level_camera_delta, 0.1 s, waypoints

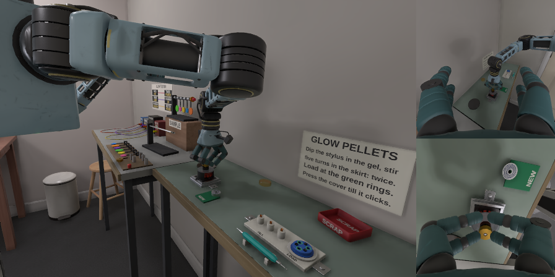R 11 258 686, 0 100 0, -72 0 -69, 5, tips 19 -11 107, 19 10 106, -19 15 108, -19 -16 108. L -222 -65 863, 88 13 -45, -46 4 -89, 112, tips 19 66 131, 19 -66 131, -19 -66 131, -19 66 131. Base. Camera 316, 0 22 97, 100 -2 0

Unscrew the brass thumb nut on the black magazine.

R505501514500408499506t500498502i500504503m500499502r500503501 L500500501 B500500500
